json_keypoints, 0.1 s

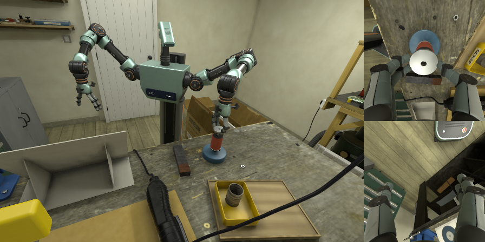R 411 -361 146, 0 0 -100, 0 100 0, 126, tips 0 -75 146, 12 74 147, -12 74 147. L 411 440 182, -1 0 -100, 84 54 -1, 49, tips 0 33 145, 12 -34 147, -12 -32 146. Base. Camera 1131 443 636, -82 -23 -52, -30 95 6
{"right": {"points": [411.5, -360.8, 265.9, 411.2, -433.9, 145.9, 411.2, -287.8, 145.9], "thumb": [0.0, -74.9, 145.6], "index": [11.5, 73.6, 146.7], "middle": [-11.5, 73.6, 146.7]}, "left": {"points": [412.3, 440.4, 302.0, 440.3, 458.8, 181.7, 382.2, 421.7, 182.3], "thumb": [0.0, 32.8, 145.4], "index": [11.5, -34.0, 146.9], "middle": [-11.5, -32.3, 146.4]}, "base": [0.0, 0.0, 0.000]}

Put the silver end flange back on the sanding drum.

{"right": {"points": [411.1, -361.2, 265.9, 410.8, -434.3, 145.9, 410.8, -288.2, 145.9]}, "left": {"points": [412.4, 440.4, 301.9, 434.2, 454.7, 181.7, 388.4, 425.6, 182.1], "thumb": [0.0, 17.9, 141.2], "index": [11.5, -21.0, 144.7], "middle": [-11.5, -20.4, 144.3]}}
